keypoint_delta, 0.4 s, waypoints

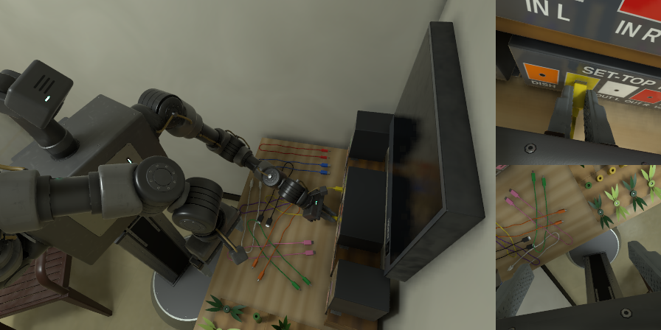R -137 617 223, 0 100 0, -56 0 -83, 110. L 187 1031 477, 72 66 -23, -30 0 -95, 14. Base. Camera 1084, -11 80 59, 99 13 0

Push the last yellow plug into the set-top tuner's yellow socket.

R502501500500500499500500499 L517502495504500514495500488 B500500500
